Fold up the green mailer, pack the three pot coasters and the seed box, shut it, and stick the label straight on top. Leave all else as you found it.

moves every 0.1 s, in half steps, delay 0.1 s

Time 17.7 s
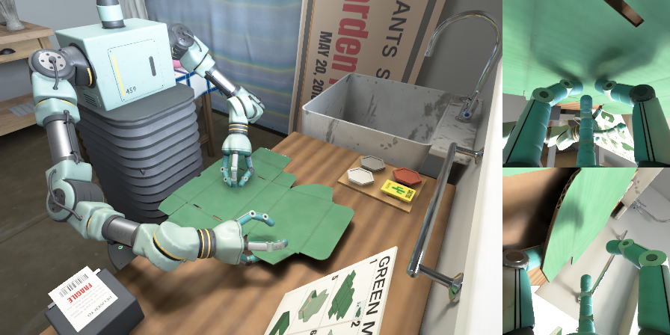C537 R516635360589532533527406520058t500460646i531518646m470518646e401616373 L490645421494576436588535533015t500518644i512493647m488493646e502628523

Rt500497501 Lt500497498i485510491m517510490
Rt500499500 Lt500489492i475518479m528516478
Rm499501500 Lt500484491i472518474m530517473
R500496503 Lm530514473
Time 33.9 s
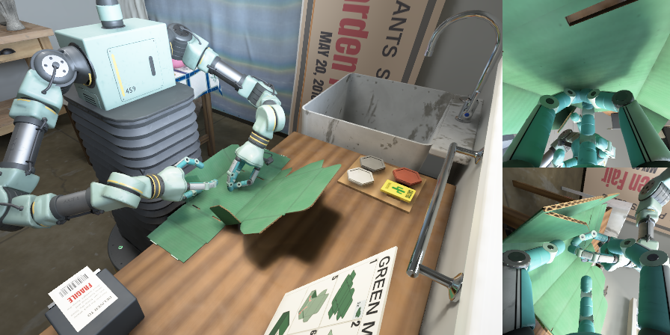C537 R468633411563541566547412509065t500460647i535520647m465521647e362618367 L489647420453580464583526451000t500498640i499489645m490498649e513611511

R462462413516520485500
R438468405515524484500t500499500e403494516 Li499513497
R415478412513526485500t500498500i501501500m499501500 Lt500503503i498514496m515505492
R397496433507520480500t500497500i503501500m497501500 Lt500502503i497514496m517506492
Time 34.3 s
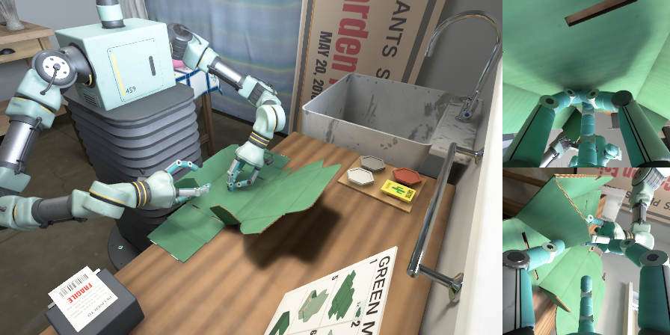C537 R464628400570532563542409500066t500459647i535520647m465521647e353616368 L489647420453580463583526451000t500498640i499488645m490498649e513611511

R383512457500510470500t500499500i502501500m499501500 Lt500501502i496515495m518507490
R374528476492500461500t500496500i504502500m496502500 Lt500500502i495515494m519507490
R372540488487494454500t500499500i501501500m499501500 Lt500500501i494516493m520508488
R388560491488494447500t500495500i505503500m495503500 Lt500501502i496515495m518506490
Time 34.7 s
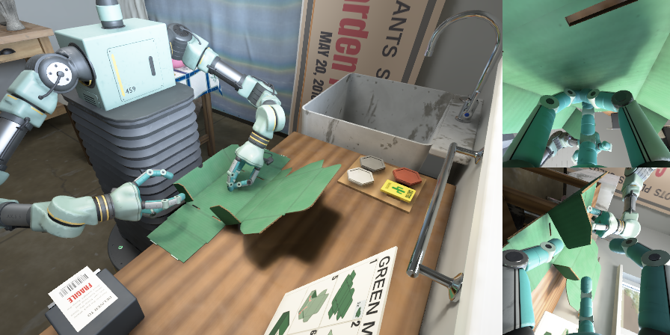C537 R451627392578523558532405495070t500457647i537521647m463521647e334615374 L489647420453580463583526451000t500498640i499488645m490498649e513611511

R412580494489496437500t500499500i501501500m498501500 Lt500504504i499513497m514504493
R437602492493498430500t500494500i505503500m494503500
R456616493494500425500t500498500i501501500m499501500
R467620492493500427500t500493500i506503500m495503500 Lt500502503i498513496m516505492
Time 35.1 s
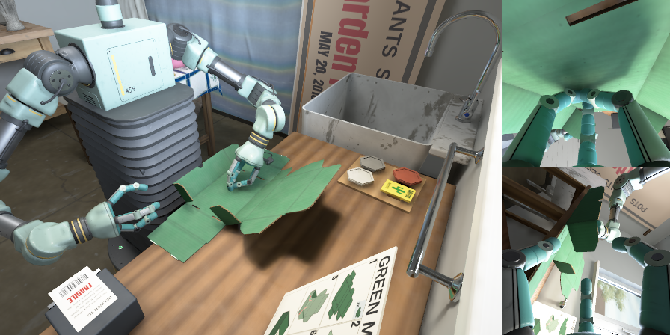C537 R433638389580502560501400501078t500453647i541524647m459524647e325624387 L489647420453580463583526451000t500498640i499489645m490498649e513611511

R476616494493500430500m496502500 Li497514495m517506491
R484608491495500439500t500496500 Lt500501502i496515494m518507490
R498596487497502455500 Lt500500502i494515494m519507489
R513574482 Lt500502503i497514496m516505492
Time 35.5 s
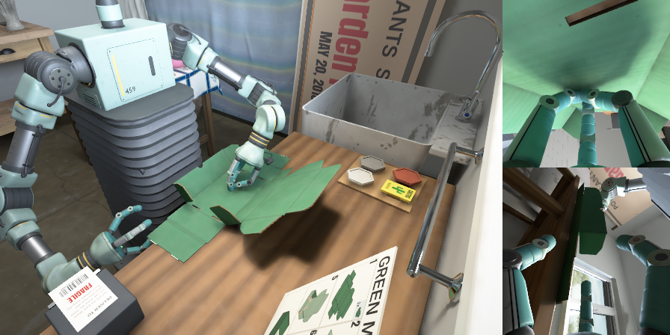C537 R429655388576475560465406504090t500447647i546526647m454526647e338637395 L489647420453580463583526451000t500498640i499488645m490498649e513611511

R530540476 Lt500504504i499513497m514504493
R535502472499500499500
R527462479498496511500 Lt500503503m515505492
R513428488497496521500e446480492 Lt500502503i497514496m516506492
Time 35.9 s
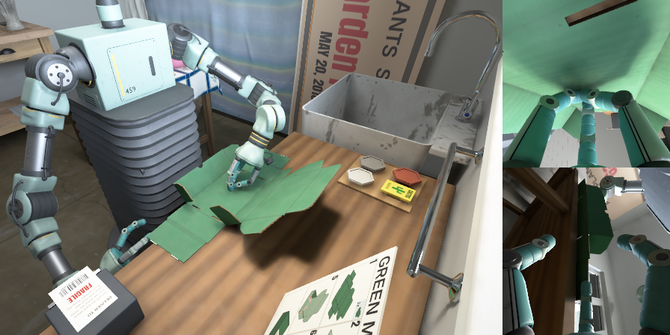C537 R431664385573466560455411504091t500446647i546526647m454526647e353640392 L489647420453580464583526451000t500498640i499488645m490498649e513611511

R504398501495496530500e408470496 Li496515495m517506491
R506380514491498537500e396458493 Lt500501502i495515494m518507490
R516372525484498542500e402446480 Lt500500501i494516493m519507489
R532374534478500542500m499501500 Lt500499501i493516493m520508488
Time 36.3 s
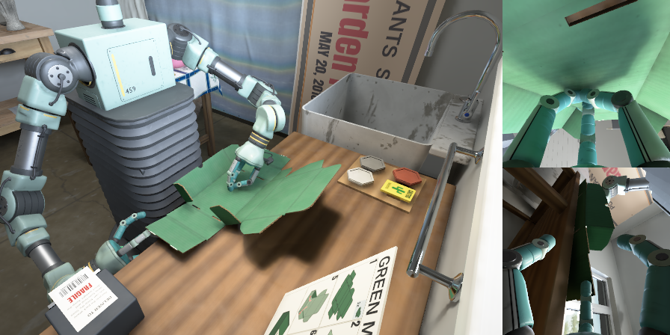C537 R433652384575477562466406505090t500446647i546526647m454526647e343637391 L489647420453580464583526451000t500498640i499488645m490498649e513611511

R552382541475500537500 Li493516492m521508488
R572396545472500529500m498502500 Lt500503503i498513496m515505492
R589414547467498519500 Lt500504504i500513497m514504493
R602432548458496514500m498503500
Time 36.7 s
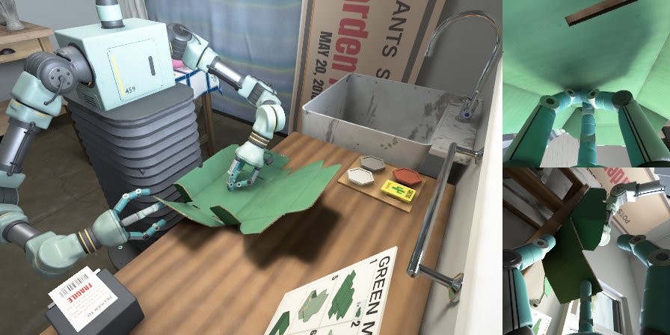C537 R440636389577500564486402517090t500446647i546526647m454526647e334628386 L489647420453580464583526451000t500498640i499489645m490498649e513611511

R605450550450492512500
R600466554441488515500
R586478557439488526500e599450427
R569486558440490535500
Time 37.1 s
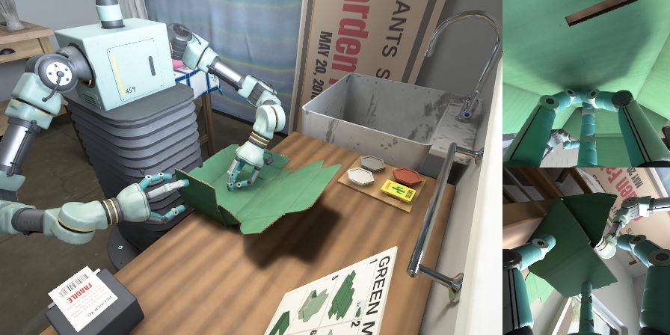C537 R453628395575517564491407535092t500446647i546526647m453528647e344623376 L489647420453580464583526451000t500498640i499488645m490498649e513611511

R553492558445494544500m499500500
R538494547452498545500
R523496531
R514498515480502520500
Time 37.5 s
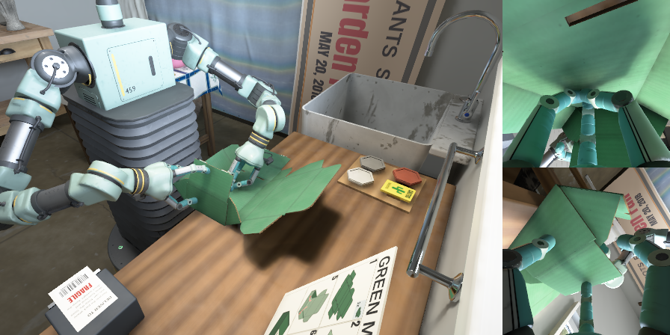C537 R463627404563552558506423563092t500446647i546526647m453527646e359615366 L489647420453580464583526451000t500498640i499488645m490498649e513611511

hold
Rm500499500
hold
hold
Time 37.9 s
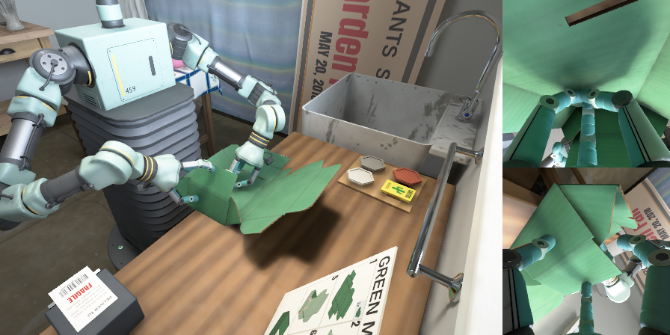C537 R465628406559561552512429569092t500446647i546526647m453528646e364611363 L489647420453580463583526451000t500498640i499488645m490498649e513611511

R489498488515498484500
R477494472532500467500
R459492453548504455500
R444488440558510455500m501499501
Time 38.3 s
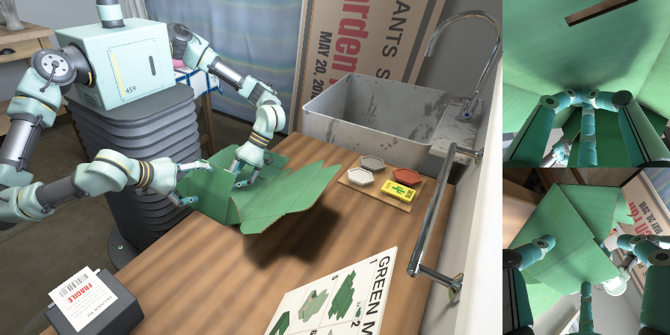C537 R463627404563552557506423563092t500446647i546526647m452527646e360613365 L489647420453580463583527451000t500498640i499488645m490498649e513611511

R425486434563514462500
R409484430559516472500i499500500m502499500
R407478431544510483500t500505500i493496500m507496500
R414468431522504490500t500512499i484491498m516492498e433480513 L489526509
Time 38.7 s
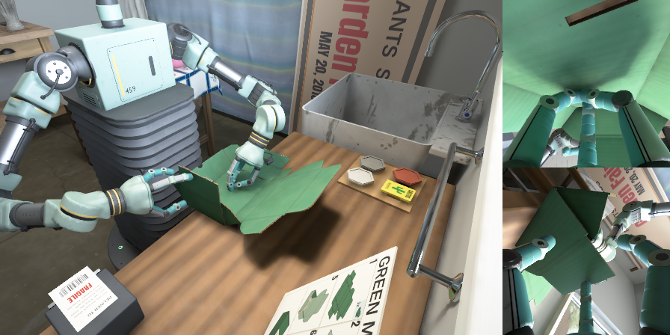C537 R453625395574520564493407537091t500446647i546526647m454526647e344620373 L489647420453580463583526451000t500498640i499488645m490498649e513611511

R433450427491494498500t500524496i472484493m528484493e465448477 L489510509i499513497
R453436426468486503500t500528493i469482489m531483489e490422451 L491492510504500501500t500503503i498513496m515505492
R473428431449480506500t500494501i510506502m491505502e513406434 L495472512506498500500t500501502i497514495m517505491
R488430441441478506500t500489503i515509505m485509505 L501452514506496500500i494511495m517506491
